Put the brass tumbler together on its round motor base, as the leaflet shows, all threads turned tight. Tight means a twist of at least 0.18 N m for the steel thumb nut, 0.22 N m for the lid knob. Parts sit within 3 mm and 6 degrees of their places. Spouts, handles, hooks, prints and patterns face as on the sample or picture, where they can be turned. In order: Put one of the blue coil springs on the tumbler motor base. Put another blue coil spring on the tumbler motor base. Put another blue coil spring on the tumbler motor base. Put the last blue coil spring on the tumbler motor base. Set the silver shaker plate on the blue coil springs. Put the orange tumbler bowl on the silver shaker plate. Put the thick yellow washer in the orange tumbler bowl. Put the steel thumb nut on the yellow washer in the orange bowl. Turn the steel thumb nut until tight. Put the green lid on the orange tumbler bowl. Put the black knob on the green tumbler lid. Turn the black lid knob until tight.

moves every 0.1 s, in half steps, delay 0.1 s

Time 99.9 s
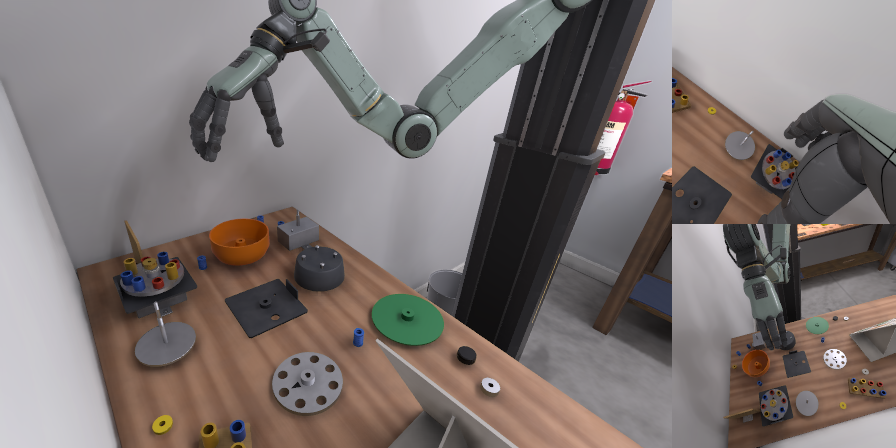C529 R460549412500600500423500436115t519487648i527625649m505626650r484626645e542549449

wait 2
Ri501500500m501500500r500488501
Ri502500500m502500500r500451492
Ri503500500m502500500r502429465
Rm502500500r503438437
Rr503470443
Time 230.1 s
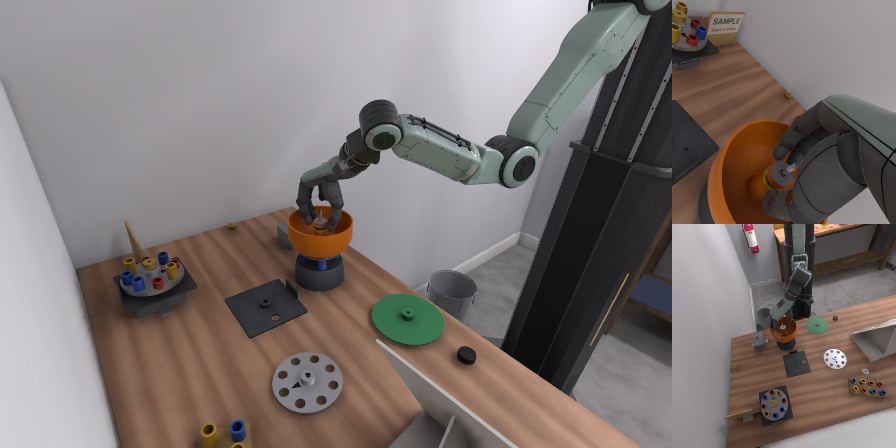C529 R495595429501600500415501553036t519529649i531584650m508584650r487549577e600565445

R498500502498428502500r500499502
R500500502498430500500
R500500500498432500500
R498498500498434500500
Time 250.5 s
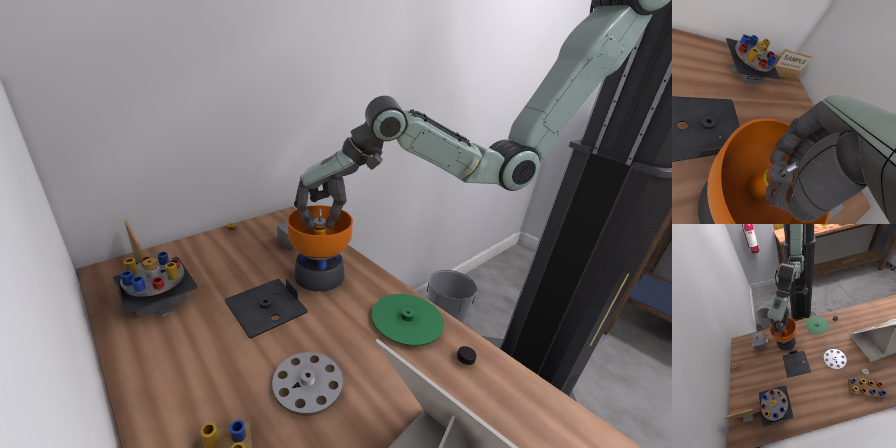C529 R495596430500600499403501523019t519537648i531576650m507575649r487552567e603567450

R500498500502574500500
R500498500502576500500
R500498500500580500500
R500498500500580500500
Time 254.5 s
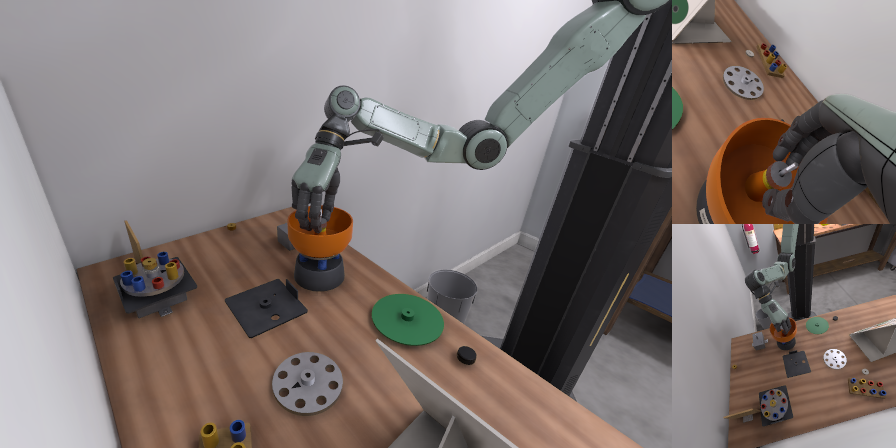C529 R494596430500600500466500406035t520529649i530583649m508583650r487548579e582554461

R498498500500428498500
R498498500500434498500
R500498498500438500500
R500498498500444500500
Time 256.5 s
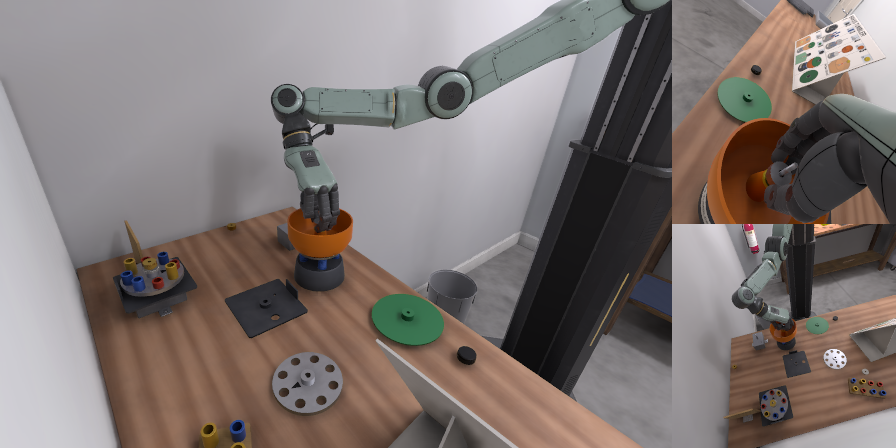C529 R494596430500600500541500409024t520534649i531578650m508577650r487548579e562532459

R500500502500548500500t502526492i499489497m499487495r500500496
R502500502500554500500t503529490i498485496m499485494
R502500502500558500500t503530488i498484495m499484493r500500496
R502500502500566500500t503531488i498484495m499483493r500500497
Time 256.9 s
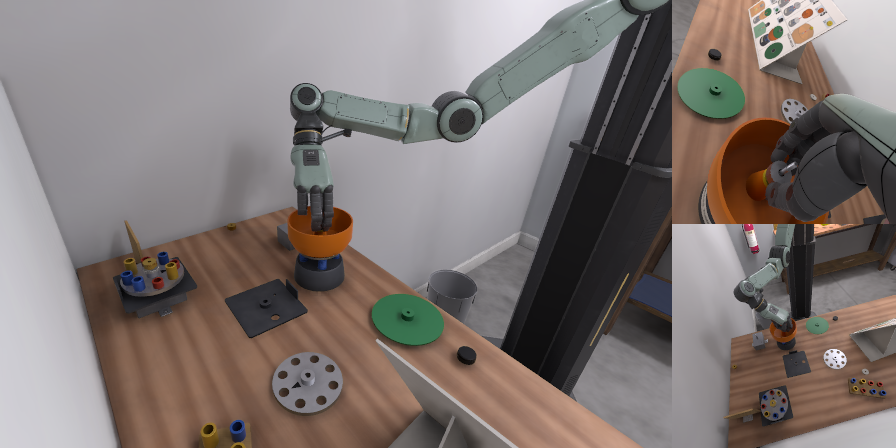C529 R494596430501600500507500400020t520537648i531577650m508575650r487548576e570543461

R502500500500572502500r500500497
R504500499500576502500r500501497
R504500499500578500500
R502500500500576500500m500486494r500501497
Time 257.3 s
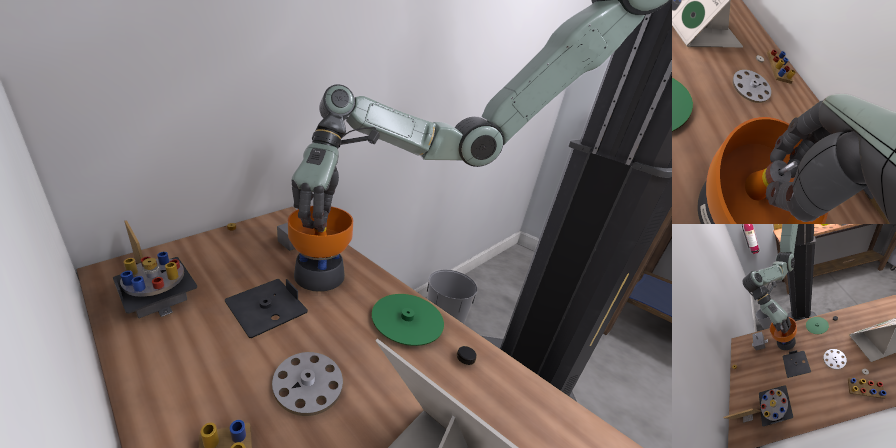C529 R494596430501600500446500416018t519538648i532577650m507573649r487549571e589560460

R502500498500574502500
R502500498500572502500i496483494r500501497
R502500498502568500500
R500500498502568500500
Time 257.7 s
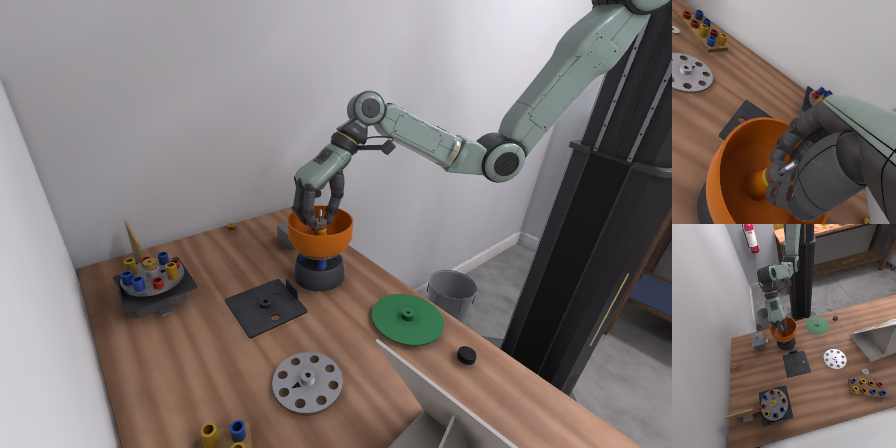C529 R495596430500600499413500451018t519538648i532577650m507573649r487550569e598565458

R500500498502568500500r500502499
R500500498502568500500
R500500498502568500500
R500500498502568500500
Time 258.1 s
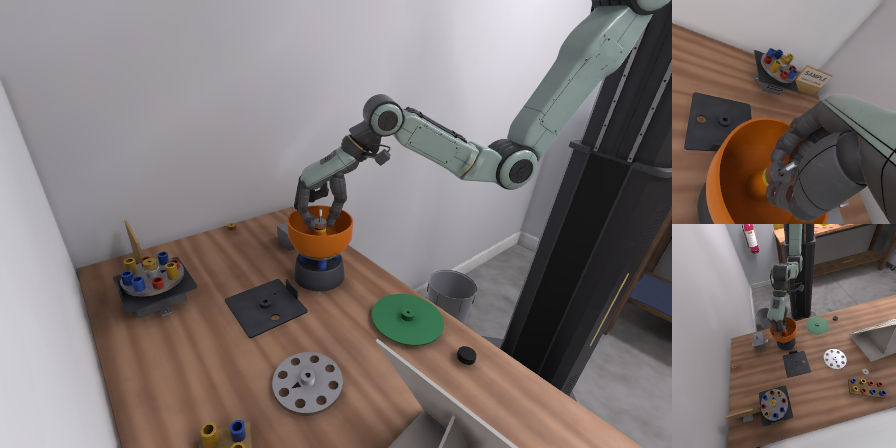C529 R495596430500600499400500501018t519538648i532577650m507573649r487552567e604568453

R500500498502570500500
R500500498502572500500
R498500498502574500500
R498500498502578498500
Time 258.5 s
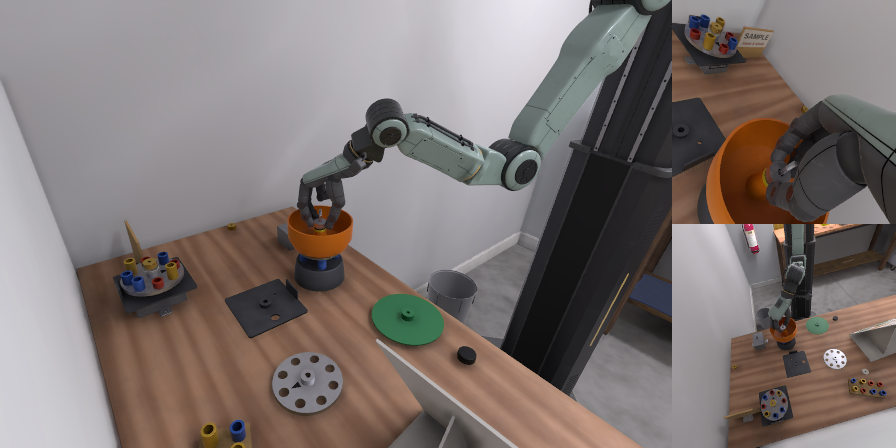C529 R495596430499600499419500559018t519538648i531577650m507573649r487552567e599564444

R498502498502580498500
R498502498502580498500
R498500500502580498500
R498500500502570498500
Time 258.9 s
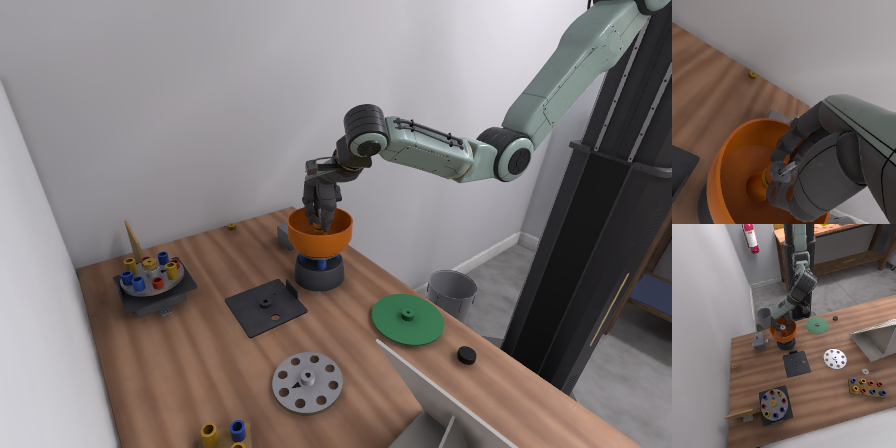C529 R495596429499600499461500592018t519538648i531577650m507572649r487552567e590557438

R498500500502558498500
R498500502500544498500
R498500502500528498500
R498500502500514498500
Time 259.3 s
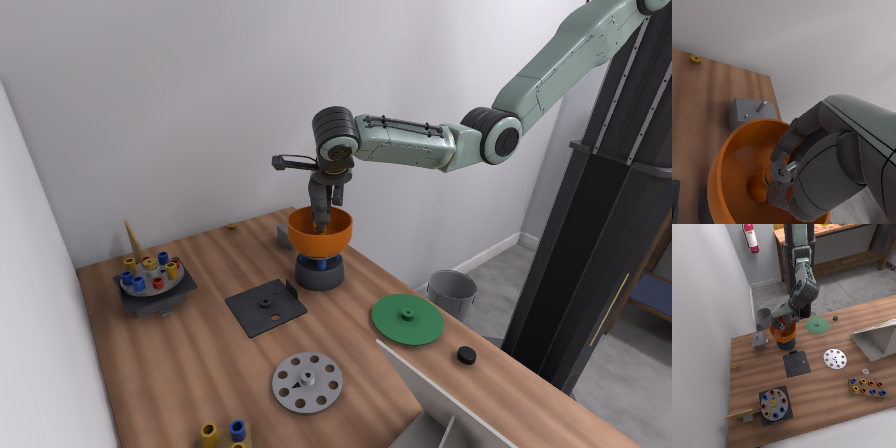C529 R495596429499600500502500600018t519538648i531577650m507572649r487552567e578545432

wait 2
Rt503525492i497486496m500490496
Rt501510498i499495499m500496499
R500500500500498498500t500499500i500501500m500501500
R500502500500494498500
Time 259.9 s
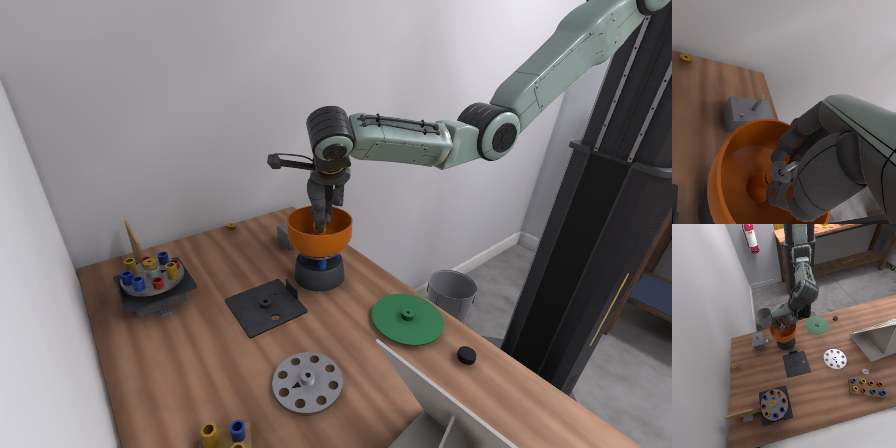C529 R495596429499600500504500600019t519537649i531577650m506573650r487552567e577544432

R500502502502484498500i500501500
R500500502502470498500t500500499i500501500m500501500
R500500502500450500500t500499500i500503500m500503500
R500500502498434500500t500495500i500506500m500509500r500499503
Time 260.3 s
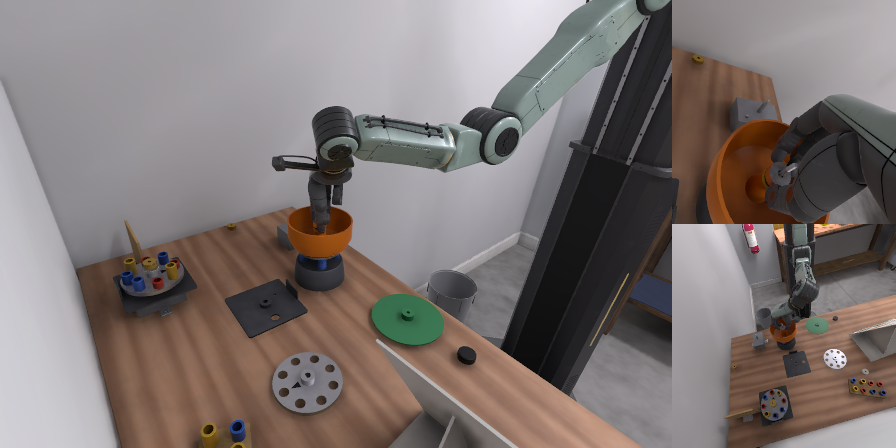C529 R494596429500600500487500599024t519534648i532579650m506575650r487552567e583550434

R502500502500424500500t500494500m501510500r500499506
R500502502500420500500i499502500m501506500r500499506
R500502500500420500500t500499500m501501500r500499507
R500500500500422502500m501499500r500499506
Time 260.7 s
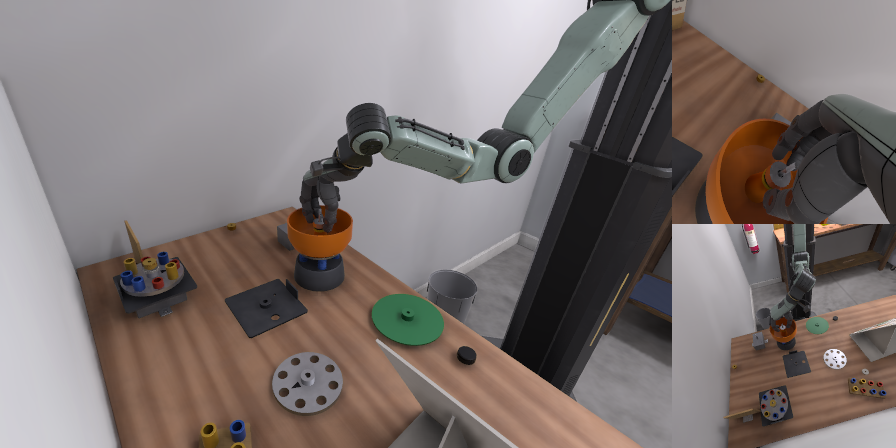C529 R495596430501600500434501575036t519528648i531584650m507584650r487551573e596562442

R500500502498426502500i500499500r500498505
R500502502498428500500
R500502500498430500500r500499502
R500502500498432500500
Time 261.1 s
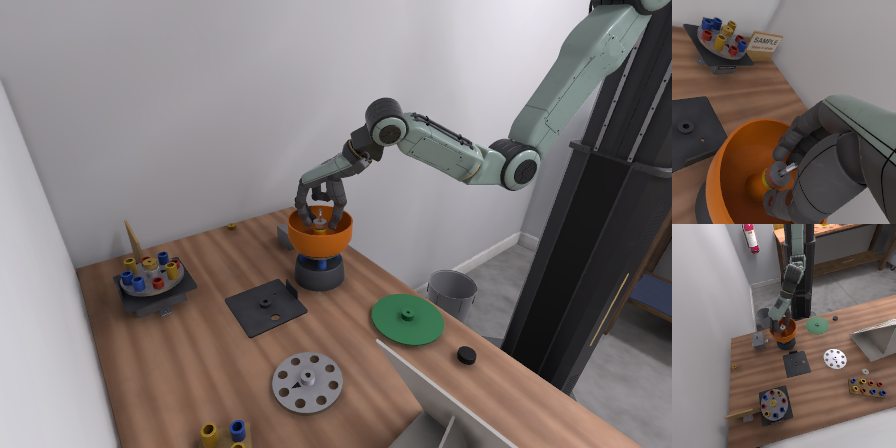C529 R495596430500600501406500534035t519529649i531583650m508583650r487549579e602566448

R498502500498432500500
R498500500498430500500
R498500502498430498500
R498500502498432498500
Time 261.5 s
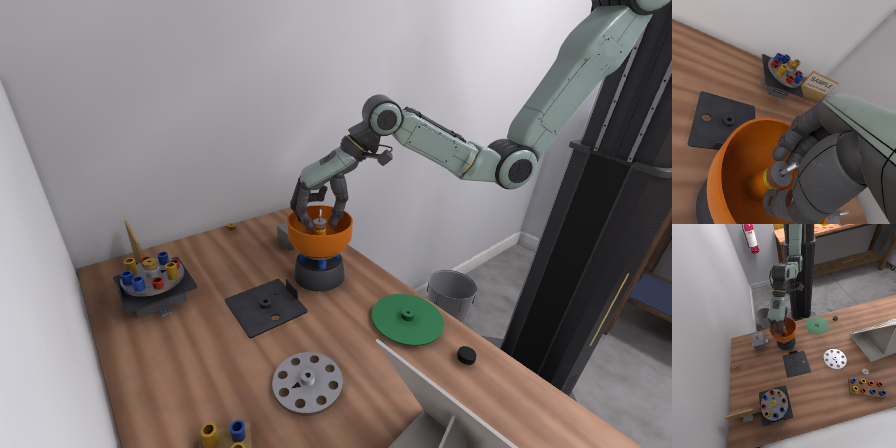C529 R495596430500600501403500474034t519529649i531583650m508583650r487549580e602567455

R498500500498432498500
R500502498498430498500
R498500498498428498500
R498500500500426498500
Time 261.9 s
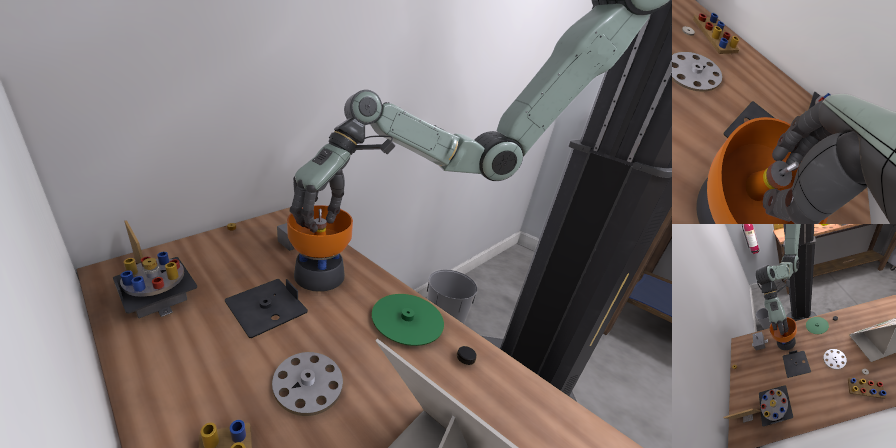C529 R494596430500600501425500433034t519529649i531583650m508583650r487549580e596564459

R498500500500424498500
R498500500498424498500
R500498500498424498500
R500498500500428498500
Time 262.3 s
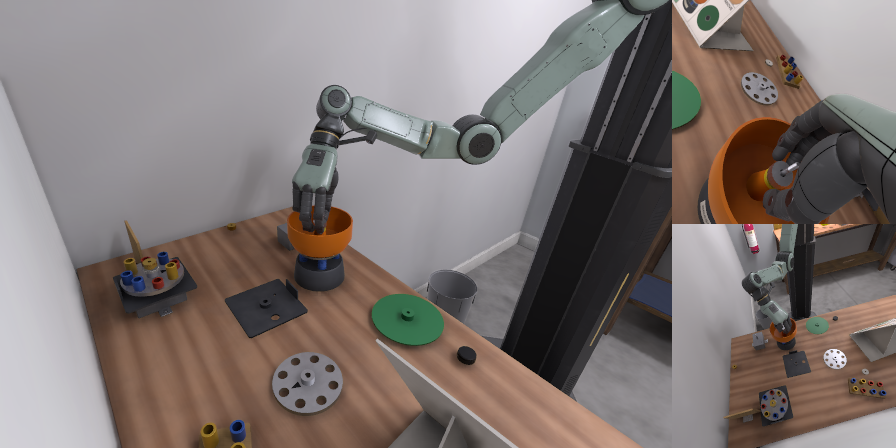C529 R494596430499600500481500402034t519529649i531583650m508583650r487549580e578551461

R500498500500436498500
R500498498500444498500
R500498498500458500500
R500498500500472500500
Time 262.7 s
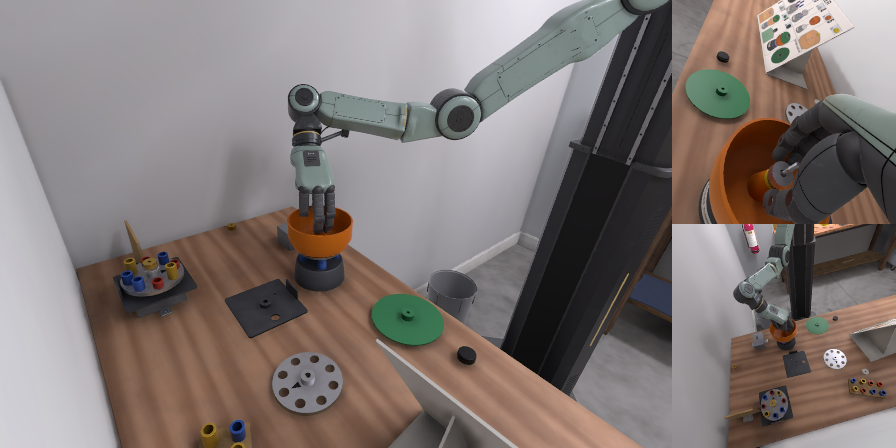C529 R494596430500600500524500403034t519529649i531583650m508583650r487549580e567540460

R502500500502486500500
hold
R500500500500500500500
hold
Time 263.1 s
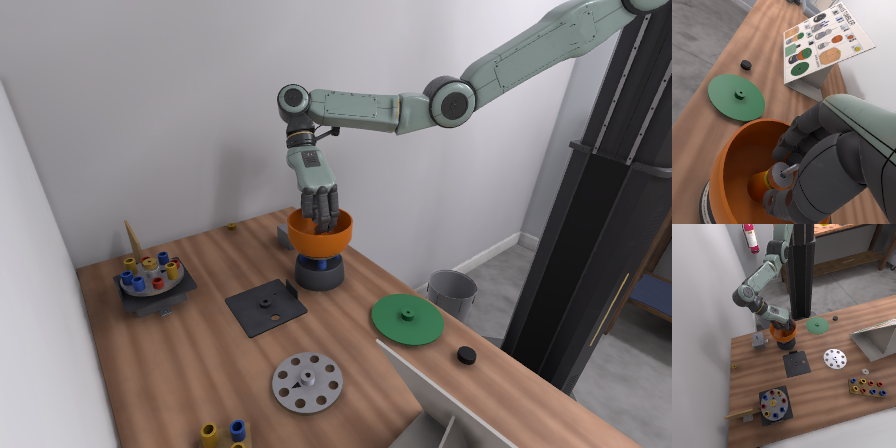C529 R494596430500600500537500407034t519529649i531583650m508583650r487549580e564535459

Rt500501500i500499500m500499500
Rt500505500i500496500m500495500
Ri500495500
Rt500505500i500495500m500495500
